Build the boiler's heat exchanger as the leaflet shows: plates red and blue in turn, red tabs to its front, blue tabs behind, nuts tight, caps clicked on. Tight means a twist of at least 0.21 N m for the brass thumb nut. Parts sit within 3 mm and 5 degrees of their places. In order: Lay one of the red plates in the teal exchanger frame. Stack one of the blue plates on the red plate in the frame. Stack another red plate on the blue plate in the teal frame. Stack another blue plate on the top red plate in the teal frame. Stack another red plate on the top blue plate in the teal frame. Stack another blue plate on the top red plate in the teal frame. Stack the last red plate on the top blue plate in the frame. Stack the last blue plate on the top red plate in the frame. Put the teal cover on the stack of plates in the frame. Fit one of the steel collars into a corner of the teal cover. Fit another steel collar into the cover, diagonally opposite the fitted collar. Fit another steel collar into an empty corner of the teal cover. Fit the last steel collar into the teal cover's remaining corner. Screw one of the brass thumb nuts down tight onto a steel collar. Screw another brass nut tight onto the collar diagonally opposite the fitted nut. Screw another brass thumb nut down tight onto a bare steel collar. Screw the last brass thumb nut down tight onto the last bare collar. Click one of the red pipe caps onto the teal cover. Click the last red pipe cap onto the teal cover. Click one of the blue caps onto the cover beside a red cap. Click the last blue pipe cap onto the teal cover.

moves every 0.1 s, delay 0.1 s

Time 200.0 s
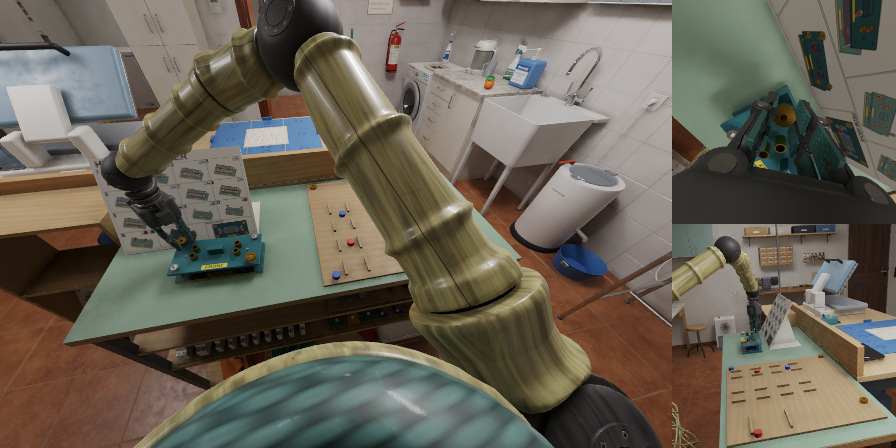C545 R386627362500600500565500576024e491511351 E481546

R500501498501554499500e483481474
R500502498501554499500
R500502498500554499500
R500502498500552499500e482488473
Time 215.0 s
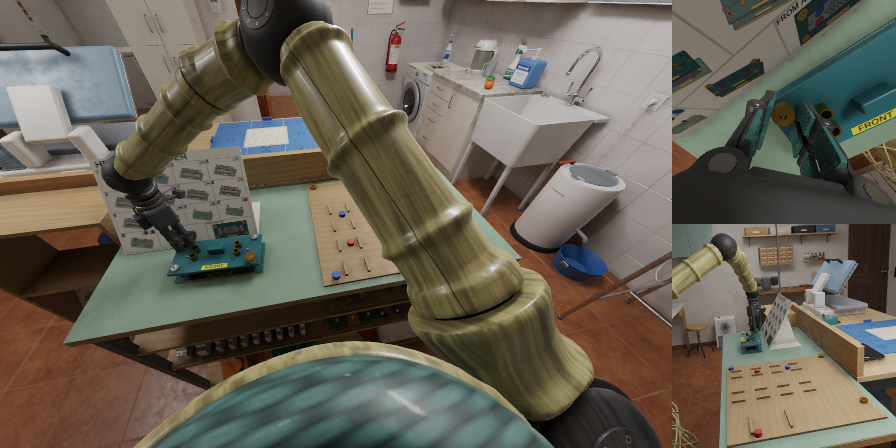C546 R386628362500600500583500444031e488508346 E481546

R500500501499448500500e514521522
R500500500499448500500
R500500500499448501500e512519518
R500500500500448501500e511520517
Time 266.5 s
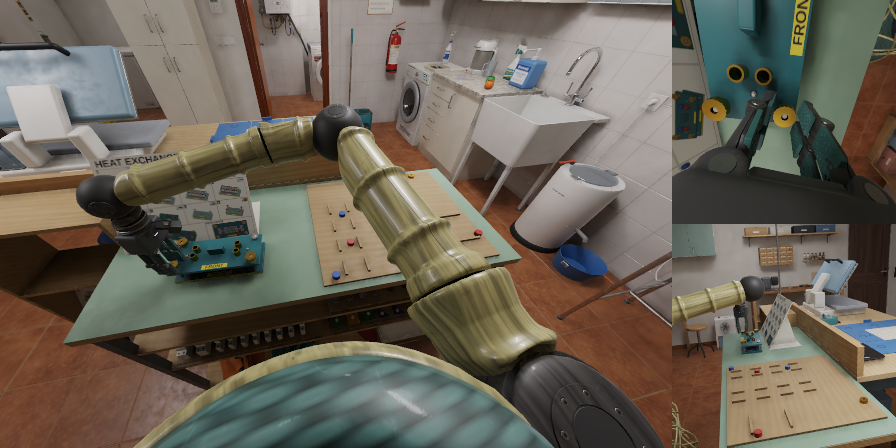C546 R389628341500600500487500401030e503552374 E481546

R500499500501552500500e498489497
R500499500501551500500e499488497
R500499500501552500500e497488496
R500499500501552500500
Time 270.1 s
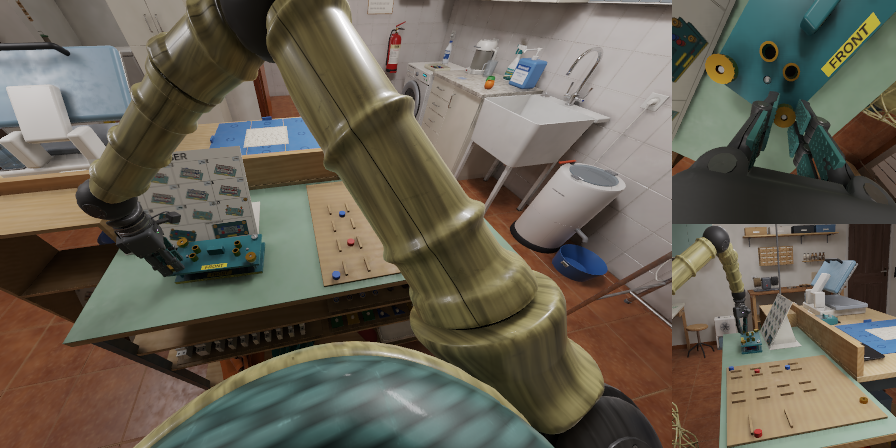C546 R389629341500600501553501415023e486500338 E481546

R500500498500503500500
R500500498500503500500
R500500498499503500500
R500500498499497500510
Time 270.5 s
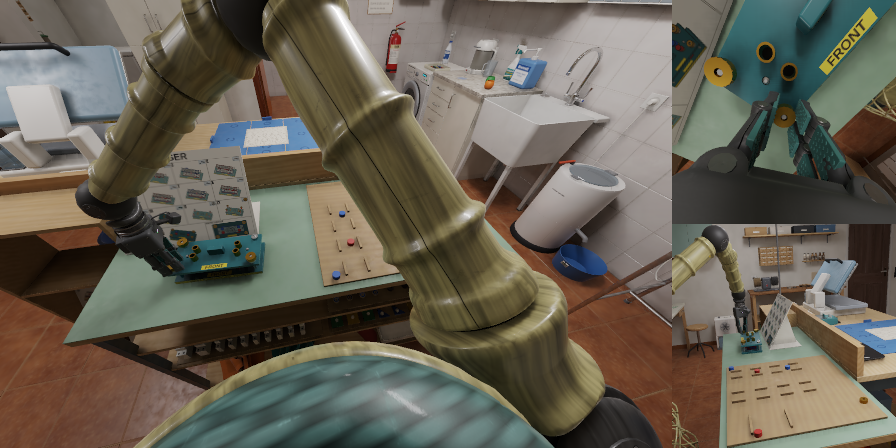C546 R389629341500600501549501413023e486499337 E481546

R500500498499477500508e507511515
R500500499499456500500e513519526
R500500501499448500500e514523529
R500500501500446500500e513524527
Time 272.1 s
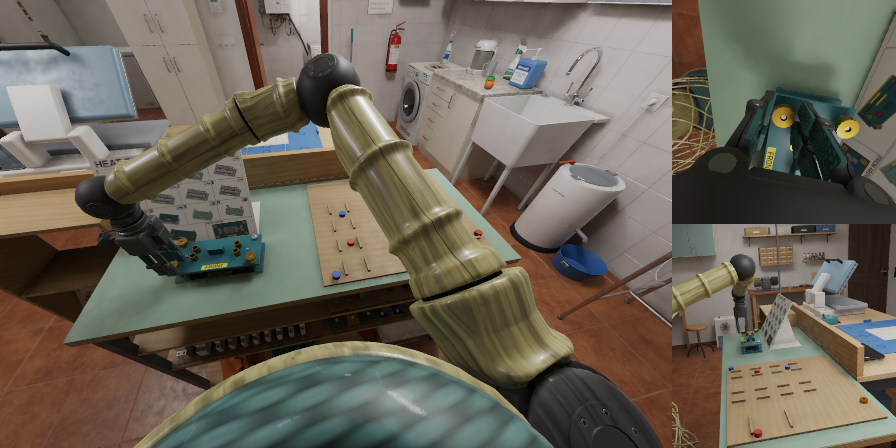C545 R389628341500600500484500599031e500532367 E481546

R500500500500471500500
R500500499500490500500
hold
hold
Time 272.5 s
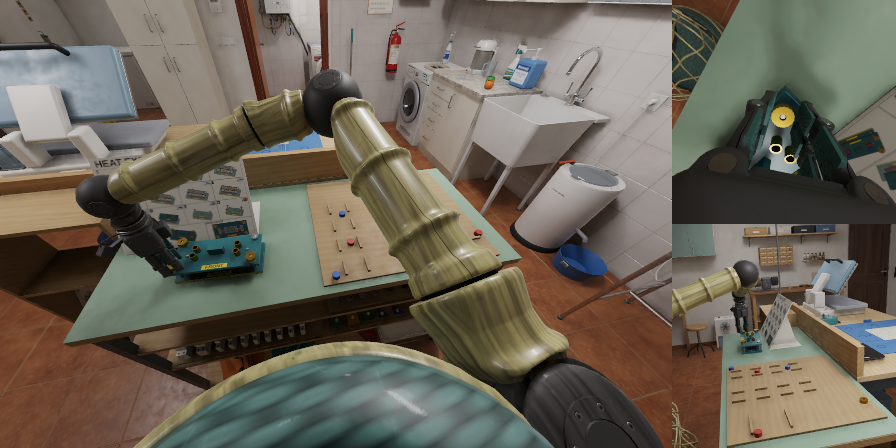C546 R389628341500600500442500581031e501536369 E481546

R500500500500506500488
R500500500500512500500
R500499500500513500500
R499499500500513500500e498497498
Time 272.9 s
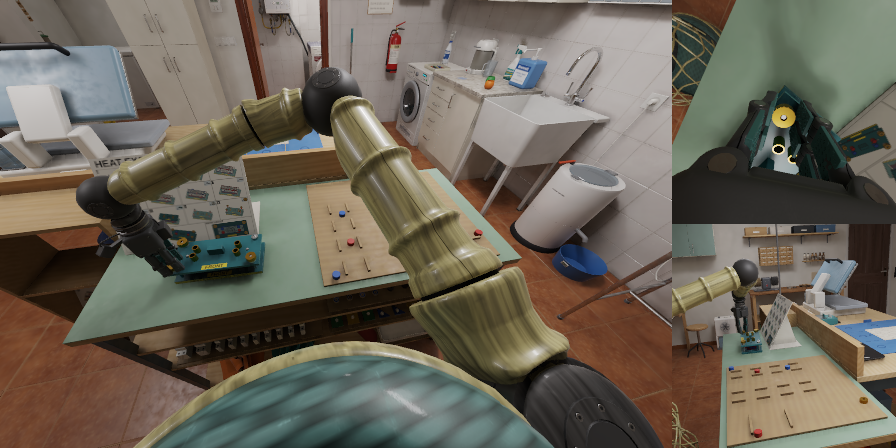C546 R389629341500600500449500586023e501535368 E481546

R499499500500514500500
R499499500501513500500
R499499500501510500500e500498499
R499499500500507500500
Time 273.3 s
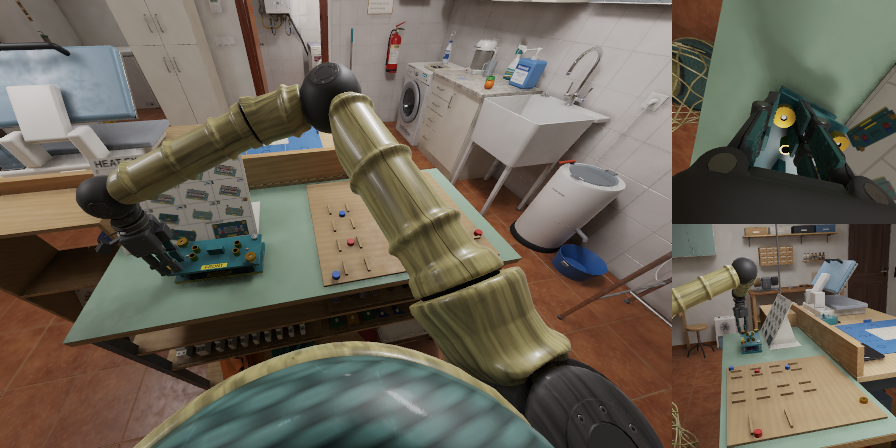C546 R389629341500600500466500594023e500533367 E481546

R500499500500506501500
R500499500500505501500
R499499500500505500500
R499499500500505500500
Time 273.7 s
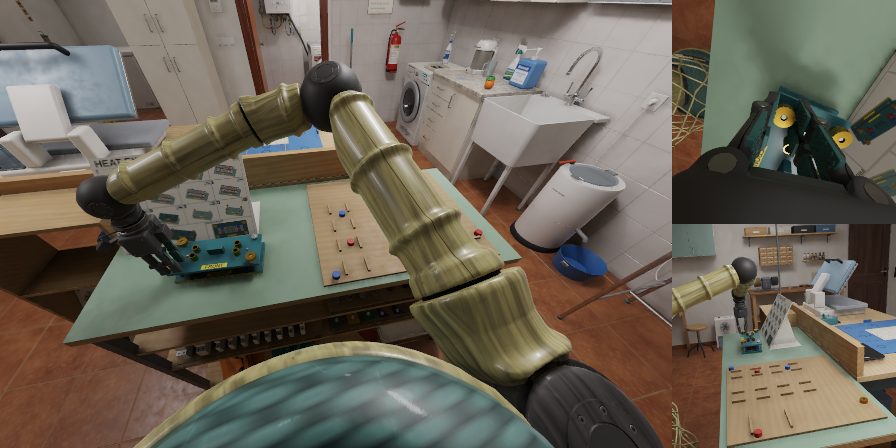C545 R389628341500600500474500597023e500533367 E481546

R499499500500505500500
R499499500500505500500
R499499500500505500500
R499499500500505500500
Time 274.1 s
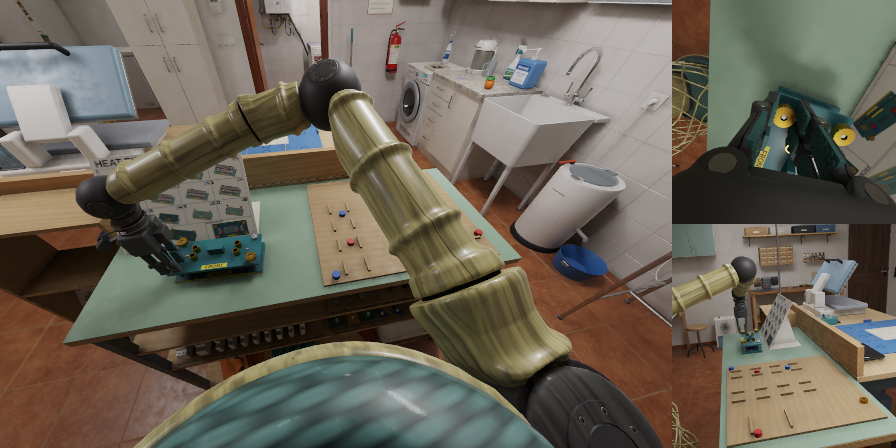C546 R389628341500600500481500598023e500532367 E481546

R499499500500506500500
R499499500500506500500
R499499500500509501500
R500499500500512501500e500497499
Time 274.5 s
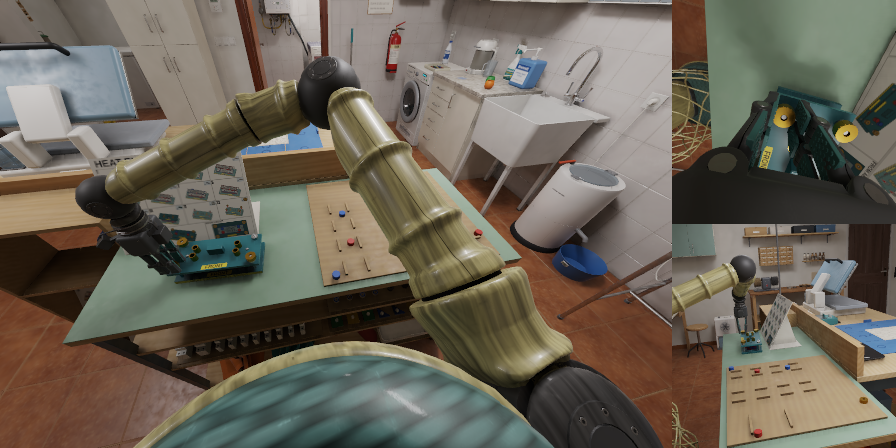C546 R389628341501600500488500599023e500531366 E481546

R500499500501514500500
R499499500501514500500
R499500499500514500500e499497498
R499500499500514500500
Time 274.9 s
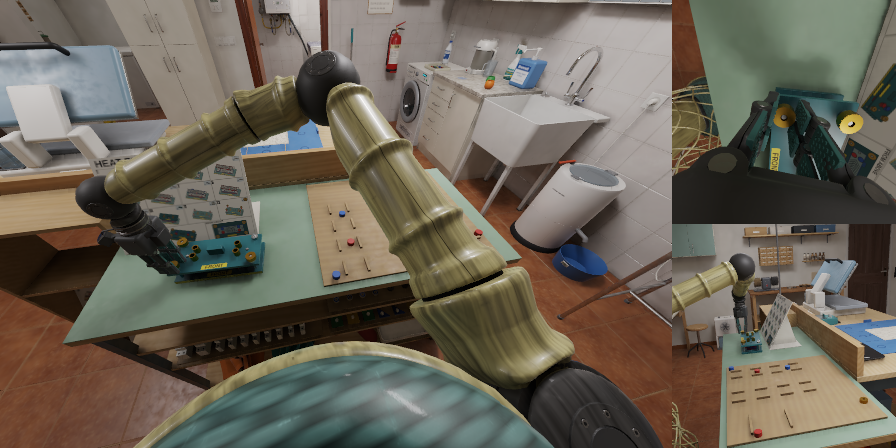C546 R389629341500600500506500600023e499529365 E481546

R499500500500514500500
R500500499500514500500
R500500499500514500500e500496499
R499500499500513500500
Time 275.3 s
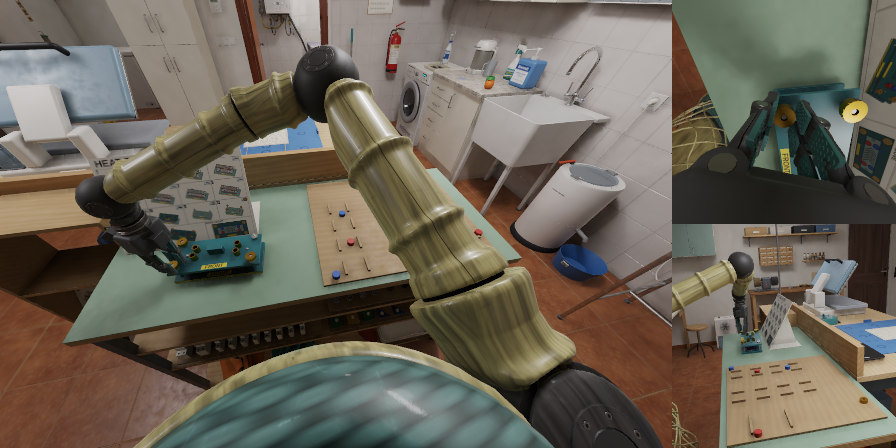C545 R389628341500600500526500597024e499527364 E481546

R499500499500511500500
R500500500500497500500
hold
hold
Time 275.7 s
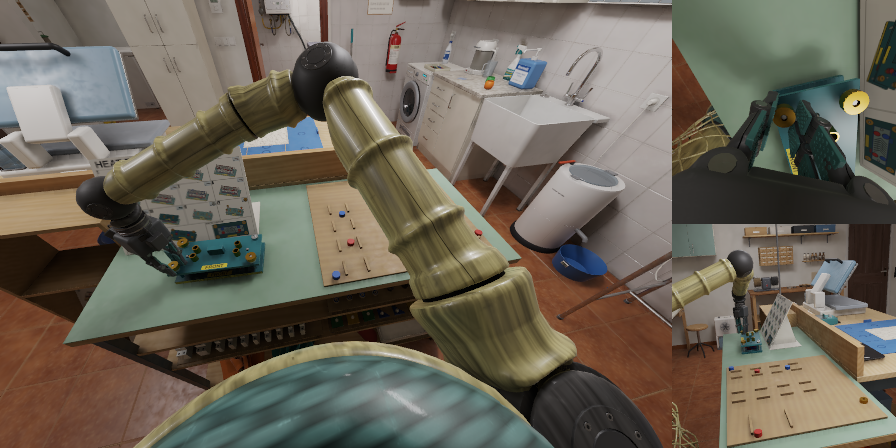C545 R389629341500600500533500594025e498527364 E481546

hold
hold
R500500500500500500510
R500500500500500500509
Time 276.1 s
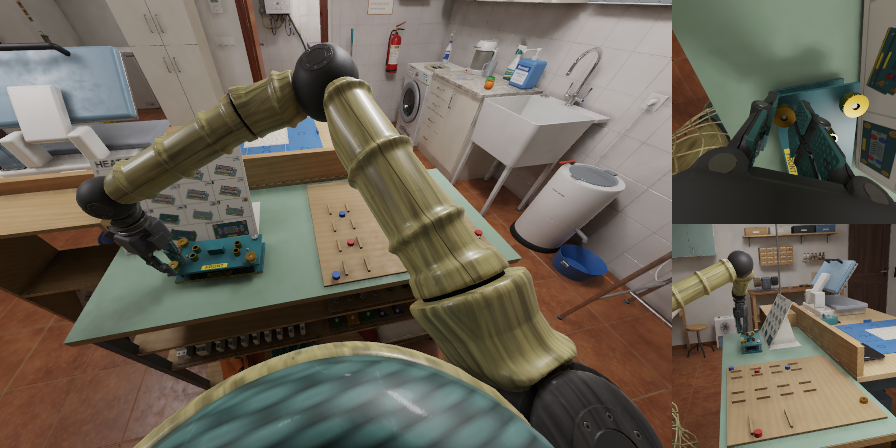C546 R389629341500600500532500595025e498527364 E481546

hold
hold
R500496499
R500488499e504496500
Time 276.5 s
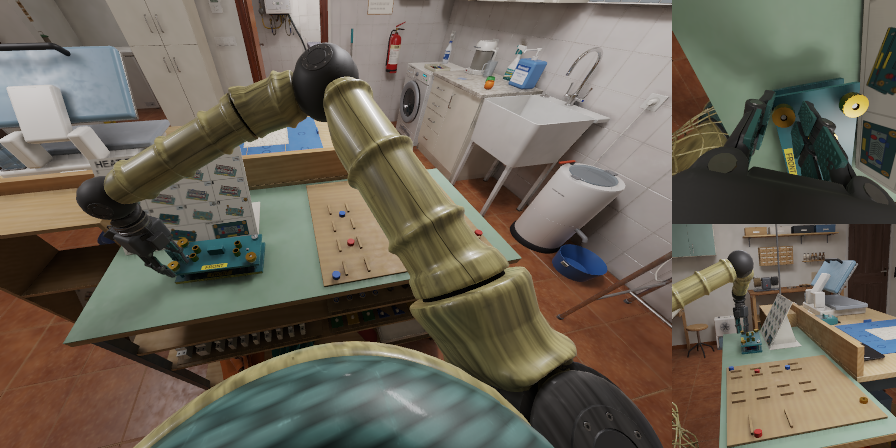C546 R389629341500600500532500595033e498527364 E481546

R505481503e510493502
R517479511500499500500e522489505
R530482520e534489510
R542490527500498500500e545492514
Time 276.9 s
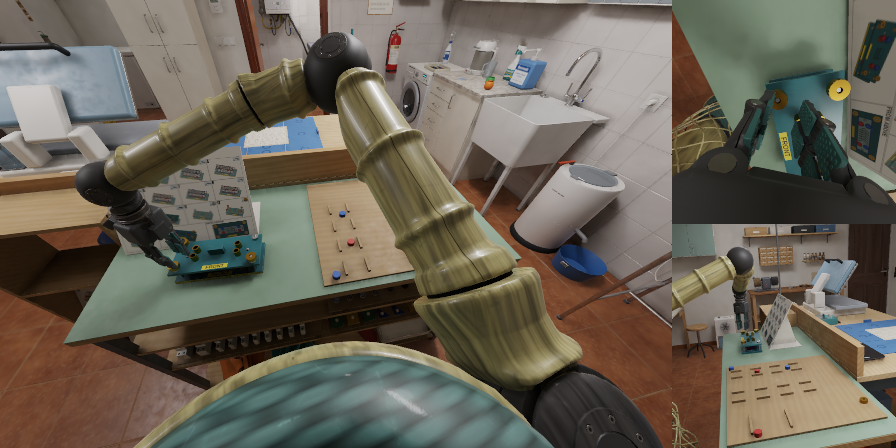C545 R394621344500600501531499595033e504523365 E481546

R550497533e551496516
R552501534500498500500e554499515
R552500534e554500513
R552500534499498499500e553501510
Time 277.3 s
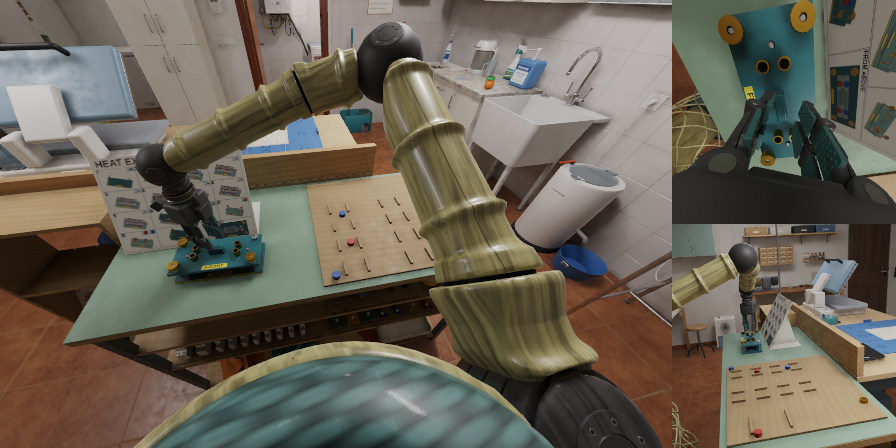C546 R415620359499600501528499596033e525521371 E481546

R551499534500498499503e553502508
R551500534500498499500e553503505
R552500534500498499500e552504503
R552500534500498499500e552505501
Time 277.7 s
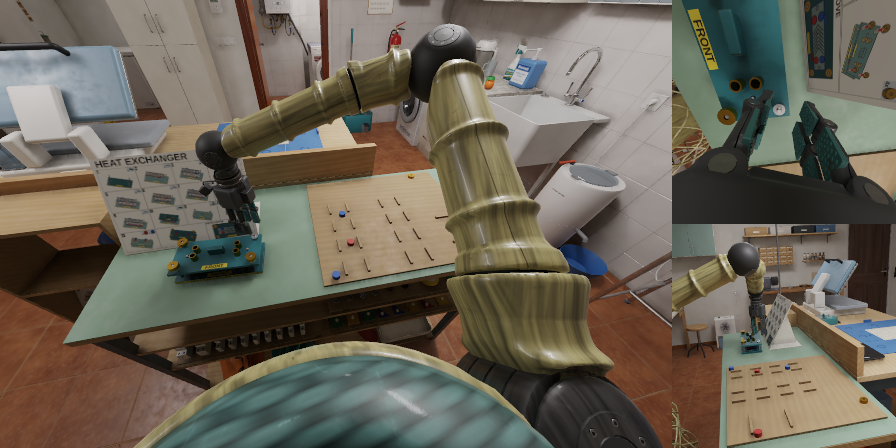C546 R438619374500600500525500597036e549522375 E481546

R551500534e551506499
R551500534500498500500e550507497
R551500534e549507495
R551500534500498499500e546509494
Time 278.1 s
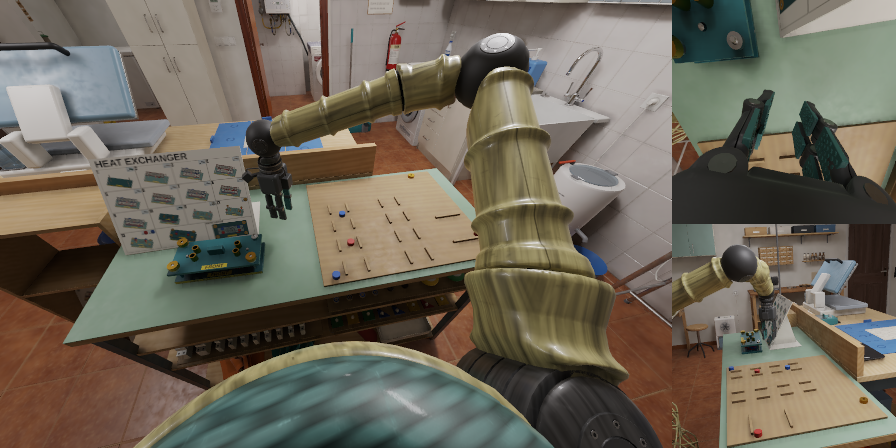C546 R461620389499600500522500597036e573525375 E481546

R551500534500498499500e544509492
R551500534500498499500e543508490
R551499534e541511490
R551499534500498500500e539511489
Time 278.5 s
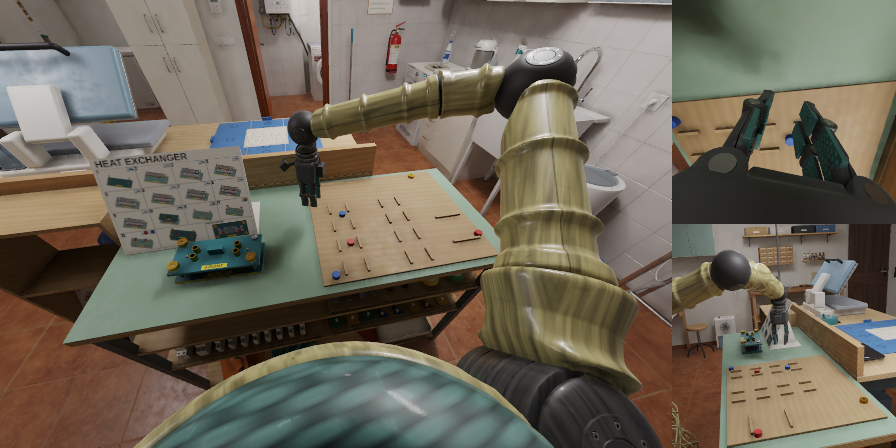C546 R484620404500600500519500598036e593529371 E481546

R551500534500498500503e536509488
R551499534501498499500e533510488
R550499534501498499500e530510488
R550500534500498499500e528510488
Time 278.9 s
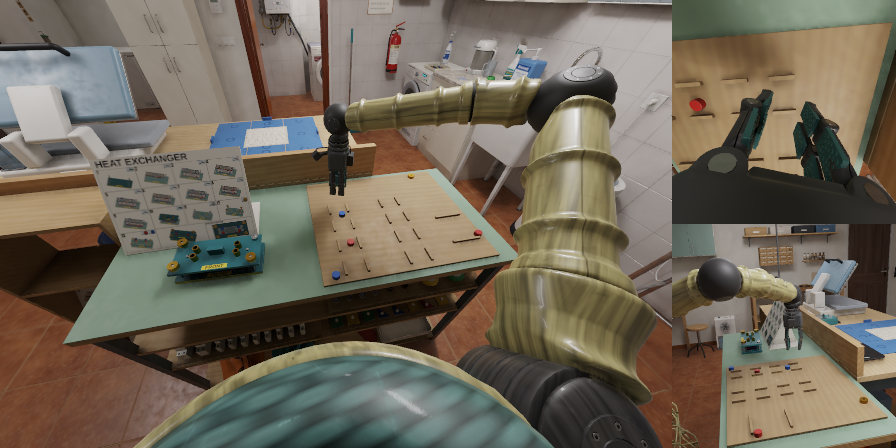C546 R507620420500600500516500599039e610534366 E481546

R551500533e525510489
R551500534500498500500e523510489
R551499534e520509490
R550499534501498499500e516508492
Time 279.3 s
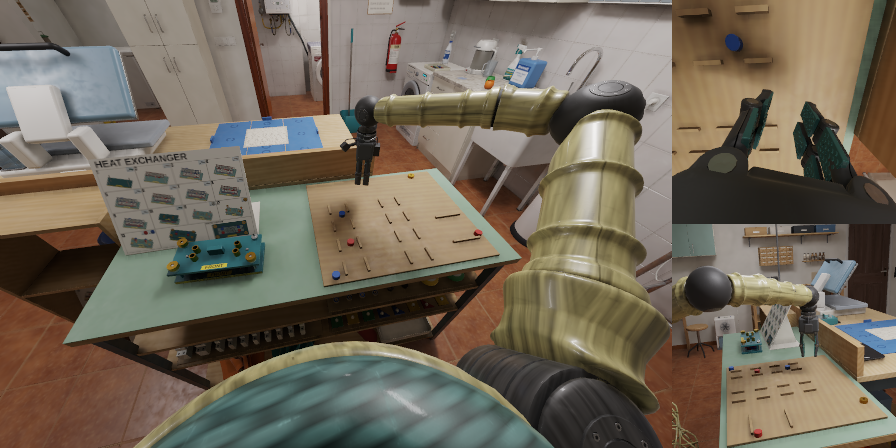C546 R530620435499600500513501599039e621539361 E481546

R550499534501498499503e513509494
R550500534500498500503e511509495
R551500534e509508496
R551499534501499499500e506507498
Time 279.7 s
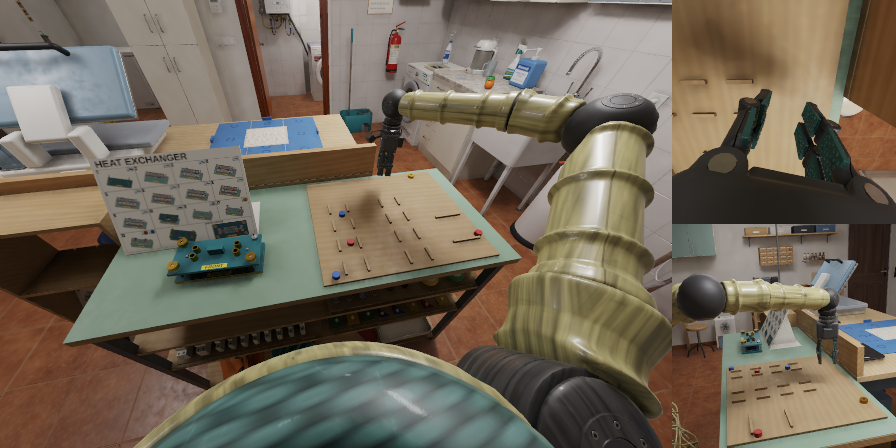C546 R553620450499600499510501599042e628543358 E481546

R550499534501498499500e503508500
R549500534e500507501
R548502533501498499500e497507504
R544508530501498499500e494508507
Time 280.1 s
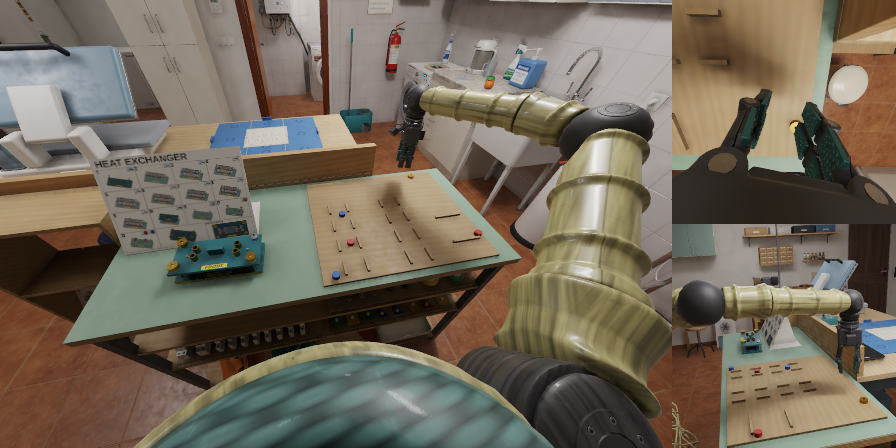C546 R576620465499600499508501600042e629547358 E481546

R534513524e494509506
R519516514
R507514506
R500507501
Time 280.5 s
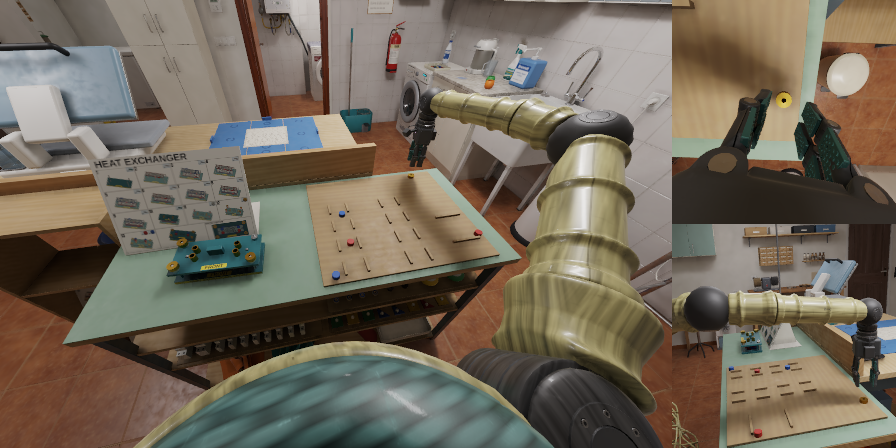C546 R589626474500600500507501600042e627551360 E481546

hold
R498499499500499500500
hold
hold
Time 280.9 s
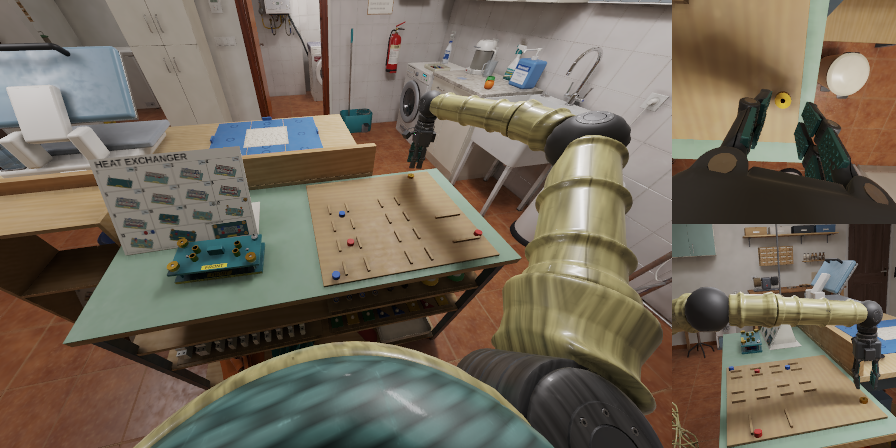C546 R589627474500600500506500600042e627551361 E481546

hold
hold
R499498499
hold
hold
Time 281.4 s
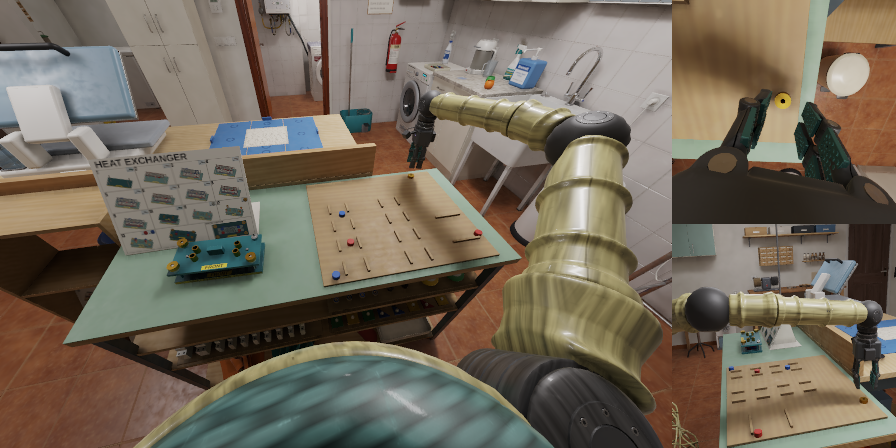C546 R589627474500600500506500600042e627551361 E481546

R499508499500500500497
R499517499
R499526499500501500494
R500529499
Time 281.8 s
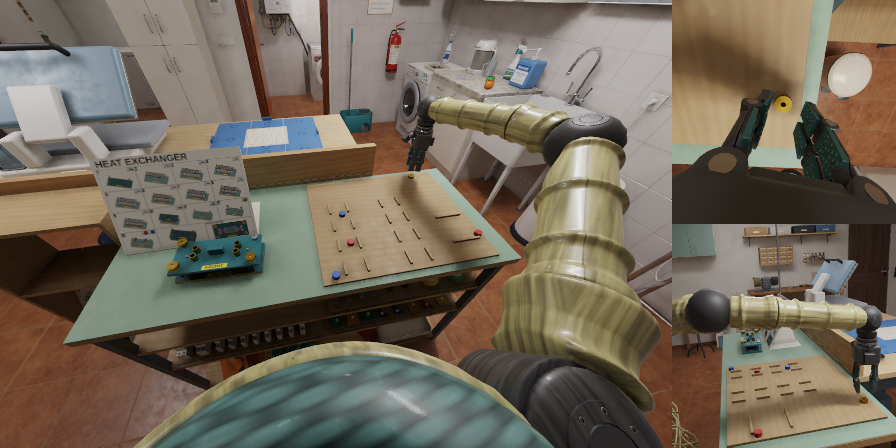C546 R589632474500600500506500600036e627552361 E481546

R500524498e501512502
R499515499
R499507499
hold
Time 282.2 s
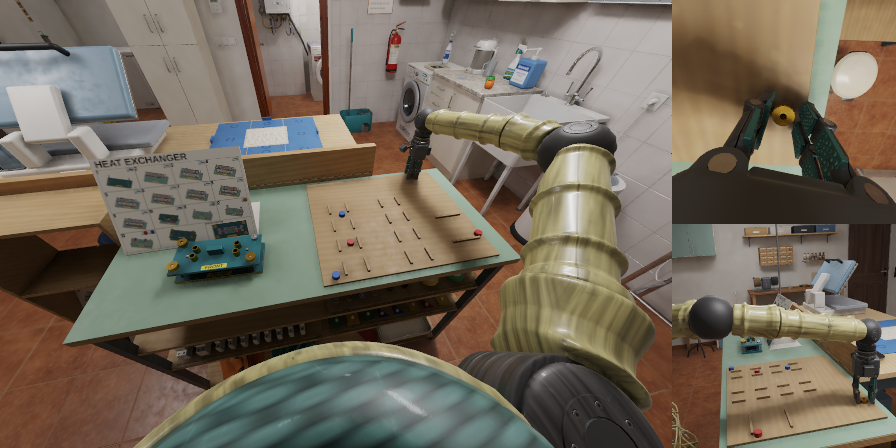C546 R588642473500600500507500600035e626557362 E481546

hold
R500498499501500500481
hold
R500499500500500500500
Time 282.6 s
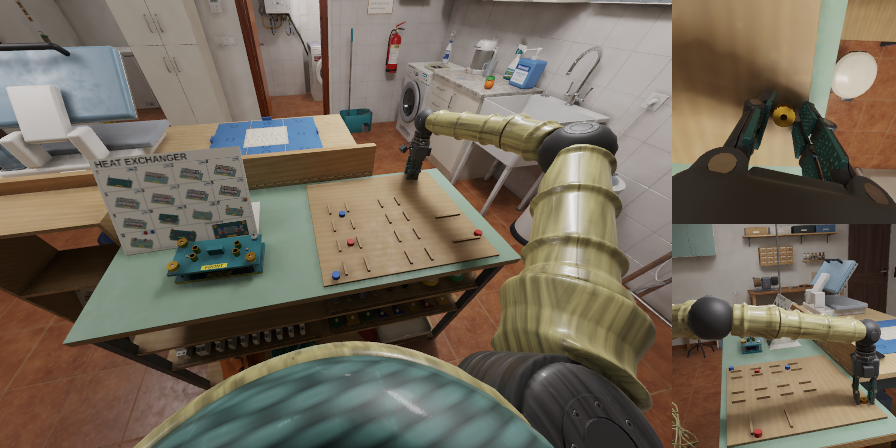C546 R589642473500600500507500600032e627557362 E481546

R499499500
hold
hold
hold
hold
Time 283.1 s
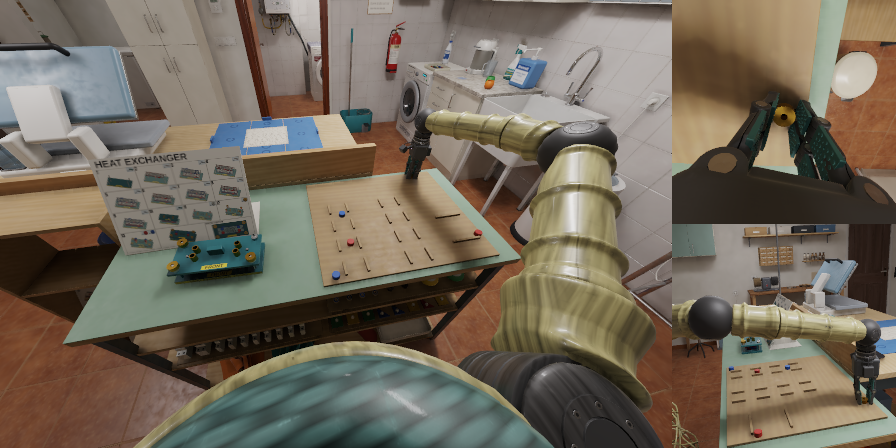C546 R589642473500600500507500600025e627557362 E481546

R499490499
R499478499
R496463497500498500500
R490453492500495500500e504483494
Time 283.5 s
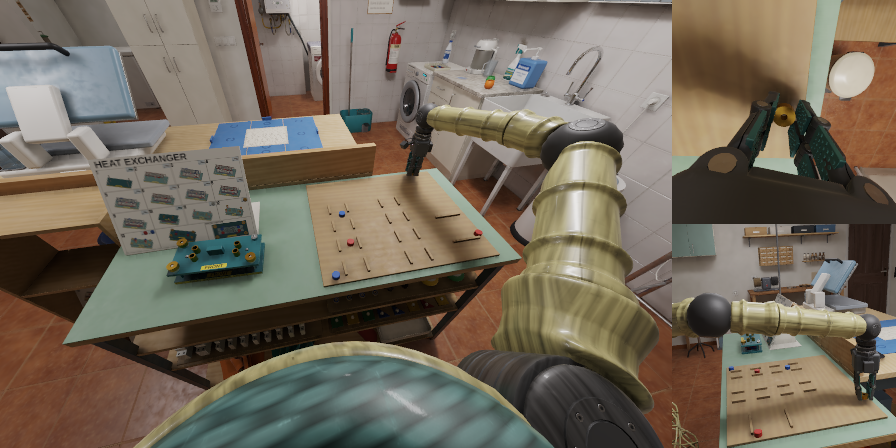C546 R588636473500600500506500600024e627555361 E481546

R476455482500487500500e507483491
R462466472500479499500e507487492
R453480466500474499500e506492494
R449492463499472500500e504493495
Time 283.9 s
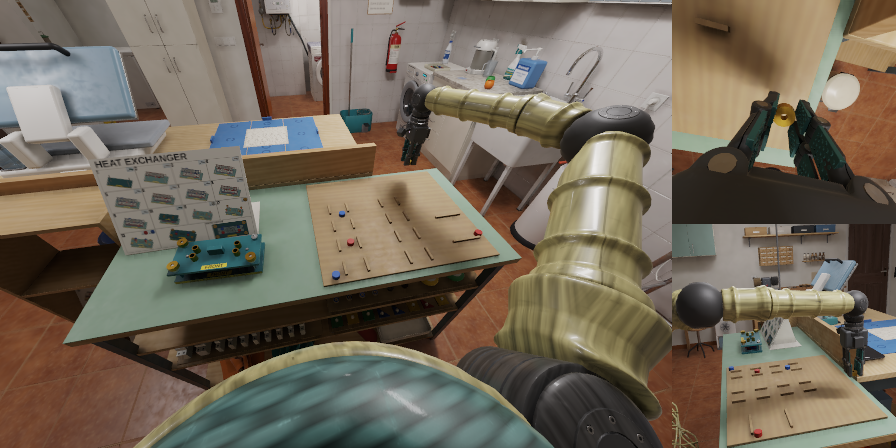C546 R576619464500600501483499599024e630548357 E481546

R447498462499471500500e501495498
R447499462499471501500e498497501
R447500461499471501500e495497503
R447500461499471500500e492496505
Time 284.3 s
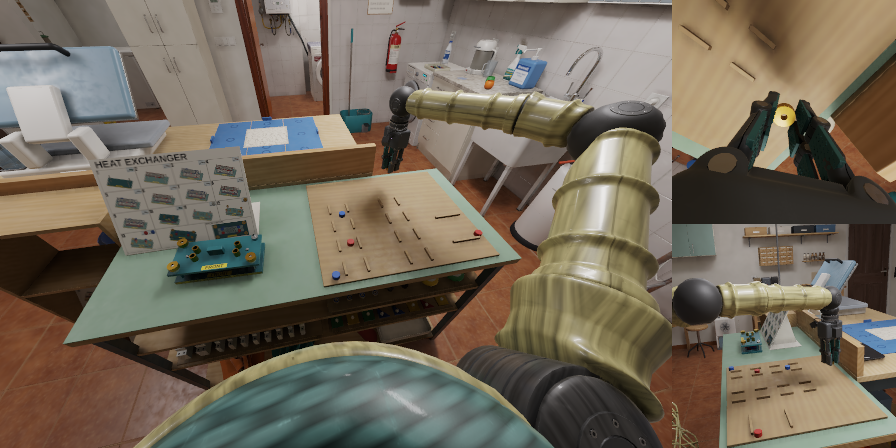C546 R554618448500600501443499582024e631545356 E481546

R446500461499471500500e489495507
R446500462499470500500e486496509
R447501462499470500500
R447501462499471501500
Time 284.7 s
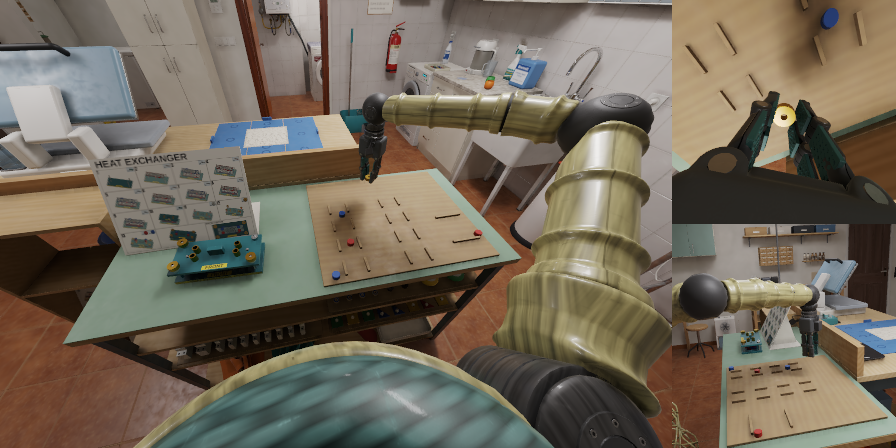C546 R531618431501600501413500549024e627543359 E481546

R446500461499471501500e479494512
R446500461500471500500e475496514
R447500462500471500500e472495515
R447500462499471501500e469494515
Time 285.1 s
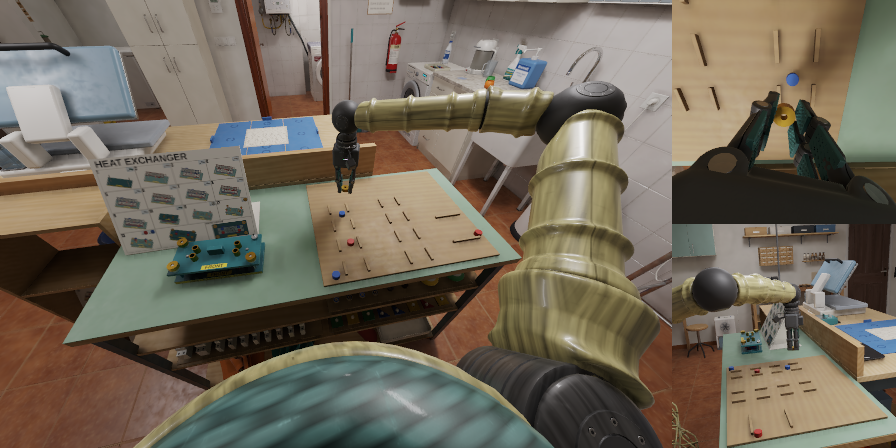C546 R507618415501600501400500508024e617540364 E481546

R447500462499471501500e466494515
R447501462499471500500e463496516
R447501461499471500500e460496516
R446500461500471501500e458495514
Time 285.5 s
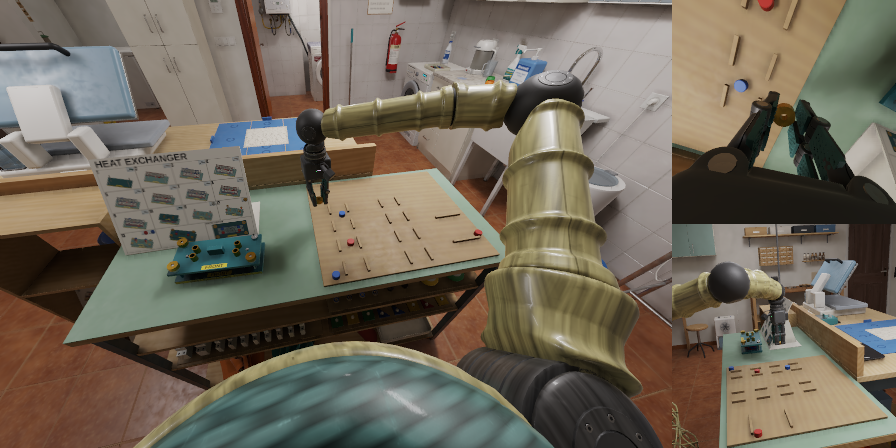C546 R485618398501600500407501464024e602537371 E481546

R447500462500471501500e455497513
R448500462499471500500e453499513
R448500463499471500500e451498511
R449500464500472501500e451499509
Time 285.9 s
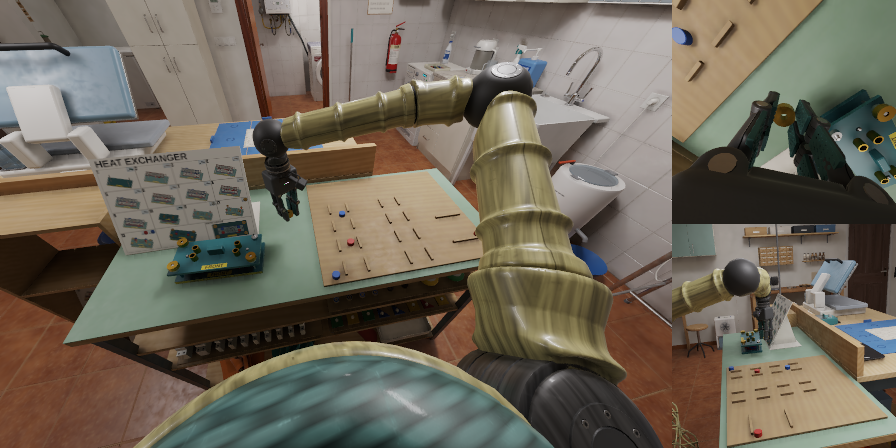C546 R461618381501600500431501427024e582535377 E481546

R455503468500476501500e456503507
R464506474500481500500e463506506
R477510483499487501500e475507504
R488513491499493501500e487507503
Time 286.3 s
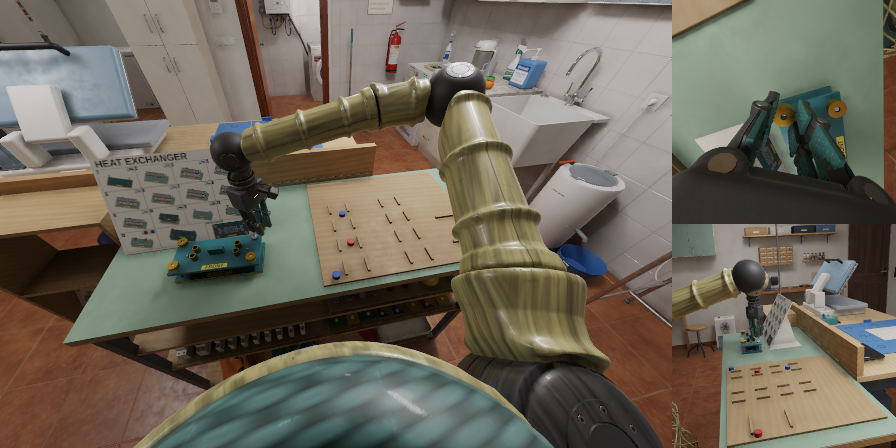C546 R444620368501600501459501409024e562536380 E481546

R495509497
R499503500500499500500
R500500500
hold
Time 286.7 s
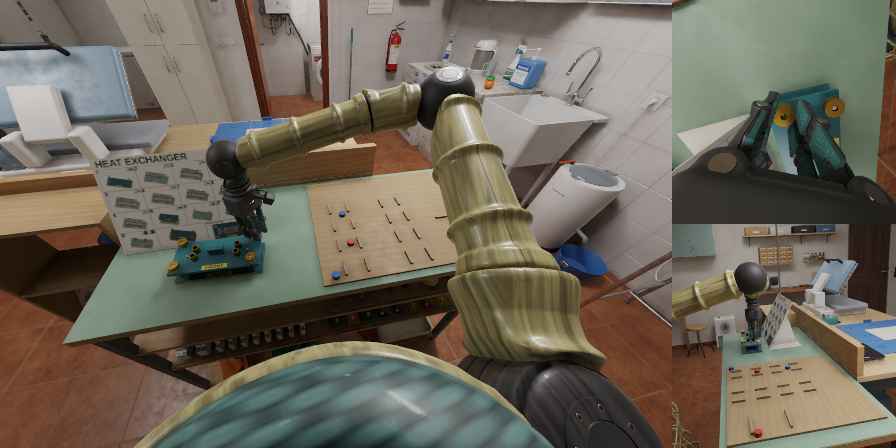C546 R441623367500600500464500407024e558538381 E481546

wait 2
R501500500
hold
R501500501
hold
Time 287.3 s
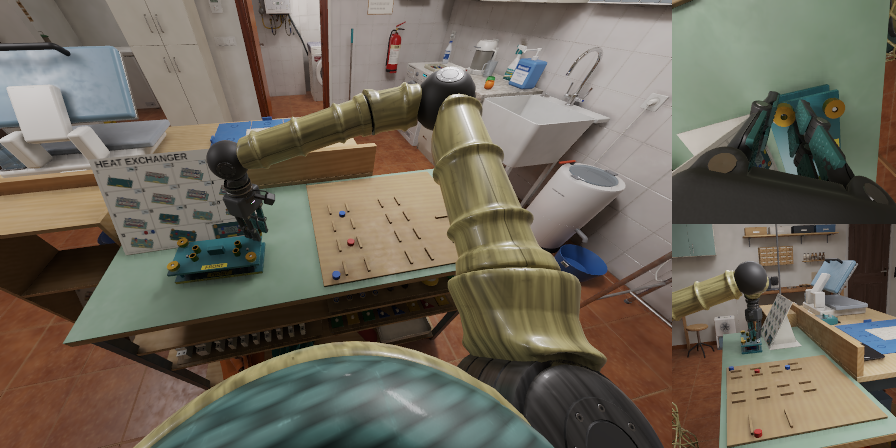C546 R442623367500600500464500407024e559538381 E481546

hold
hold
R494501503
R488503506
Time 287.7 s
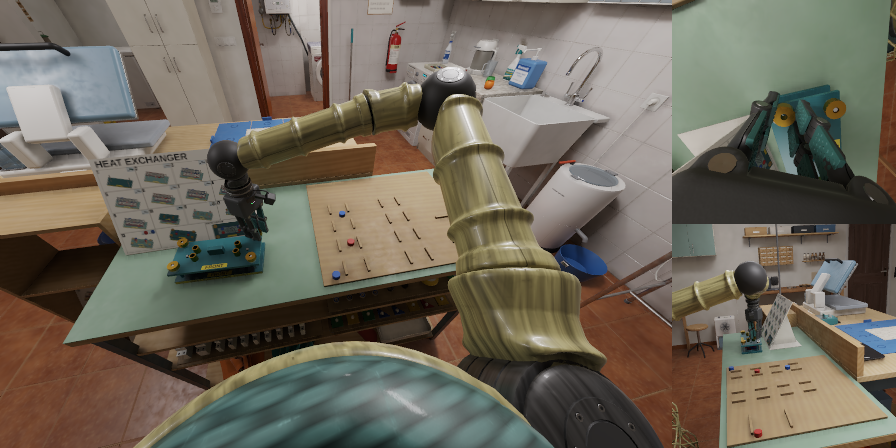C546 R442623367500600500463500407024e559538381 E481546

R488506506
R491507505
R496507502
R499506500
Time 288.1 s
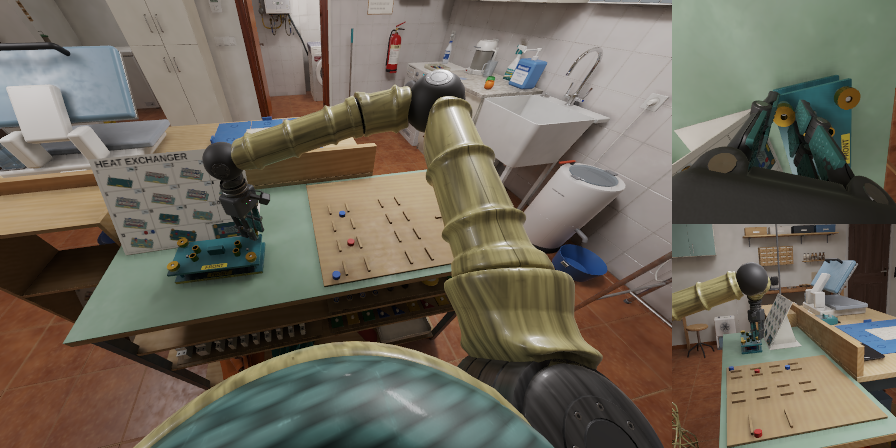C546 R437626370500600500463500407024e554539381 E481546

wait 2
R499500500
hold
R499500500501512501505e501500500
R499500500501533500500
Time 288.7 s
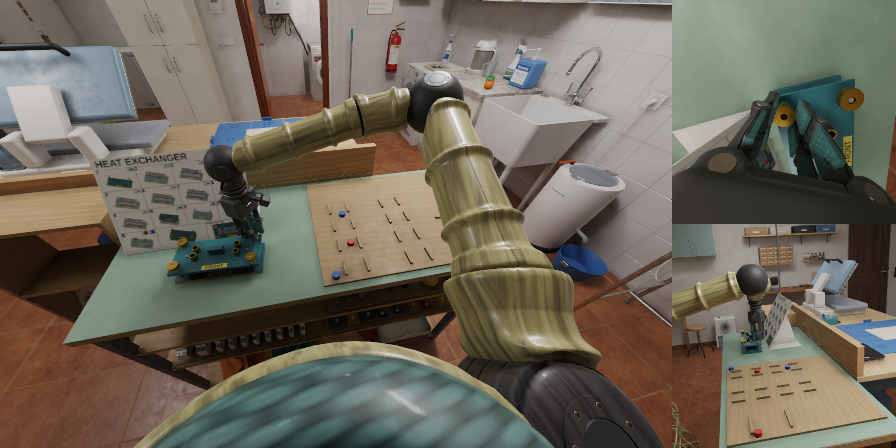C546 R437627370500600500464500407024e554540381 E481546

R499500500500547500500e497490497
R499500500500552500500e498490497
R499500500501552500500e497490497
R499500500501552500500
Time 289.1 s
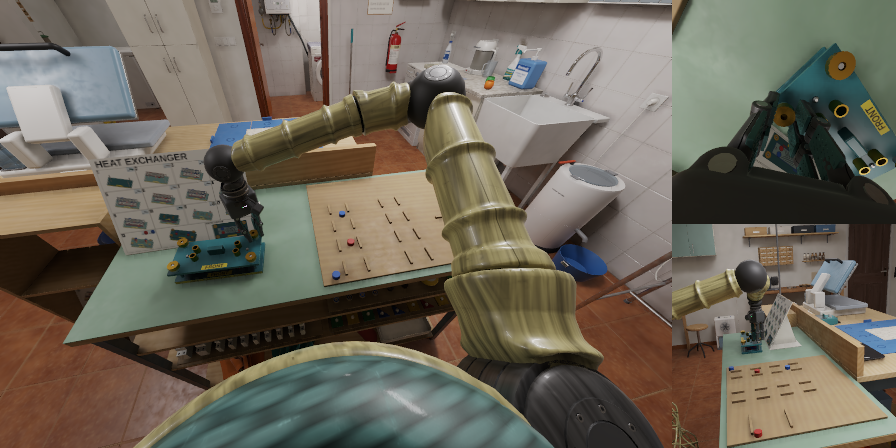C546 R437627370500600500416500445024e553536380 E481546

R499500500501552500500e496485495
R499500500501552500500
R499500500501552500500e495484494
R499501500501552500500
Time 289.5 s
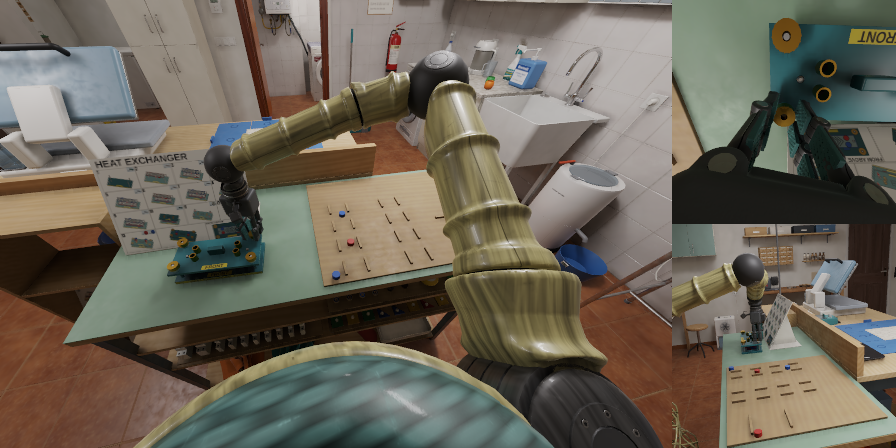C546 R437627370500600500402500521024e551530378 E481546

R499501500501552500500e495485494
R499501499500552500500
R499501499500552500500e494484493
R499501499501552500500
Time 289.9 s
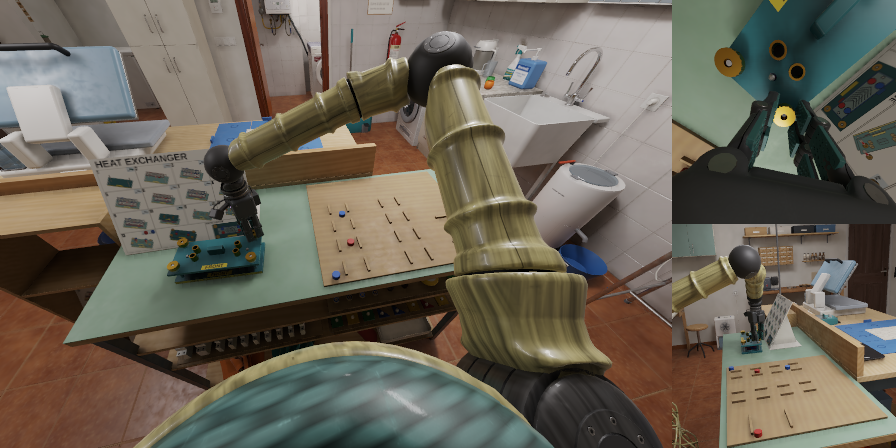C546 R437627370500600500447500585024e549523375 E481546

R499501499501552500500e491482491
R499501499500552500500
R499501499500553500500e489480489
R499501499500554500500
